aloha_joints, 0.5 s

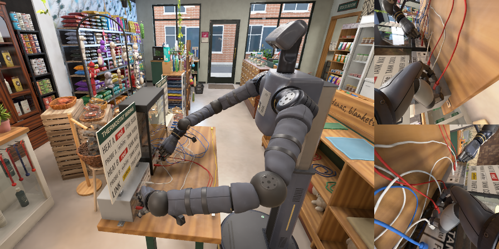R joints 54 17 -73 79 42 -39 -42, 630 40 925, 66 -6 -75, 0 100 -9, 6, tips 19 32 106, 19 60 107, 6 45 63, -10 43 56, -22 42 51. L joints 40 54 -46 63 117 -51 -129, 630 394 924, 66 -1 -75, 2 100 0, 7, tips 19 -31 108, 18 -61 108, 6 -45 63, -10 -43 56, -22 -42 51. Torso joints 800. Base. Camera 386 902 1526, 10 -91 -41, -99 -11 0
[0.697, 0.943, -0.801, 1.096, 2.048, -0.888, -2.253, 0.08, 0.019, -0.031, 0.108, 0.018, -0.061, 0.108, 0.006, -0.045, 0.063, -0.010, -0.043, 0.056, -0.022, -0.042, 0.051, 0.936, 0.295, -1.275, 1.376, 0.730, -0.689, -0.735, 0.06, 0.019, 0.032, 0.106, 0.019, 0.060, 0.107, 0.006, 0.045, 0.063, -0.010, 0.043, 0.056, -0.022, 0.042, 0.051, 0.800, 0.000, 0.000, 0.000]

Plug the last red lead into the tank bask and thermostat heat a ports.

[0.681, 0.947, -0.794, 1.109, 2.051, -0.869, -2.255, 0.07, 0.018, -0.031, 0.107, 0.018, -0.063, 0.108, 0.006, -0.044, 0.073, -0.010, -0.040, 0.066, -0.021, -0.039, 0.058, 0.928, 0.294, -1.275, 1.376, 0.715, -0.683, -0.730, 0.08, 0.019, 0.031, 0.107, 0.019, 0.062, 0.107, 0.006, 0.045, 0.063, -0.010, 0.043, 0.056, -0.022, 0.042, 0.051, 0.800, 0.000, 0.000, 0.001]
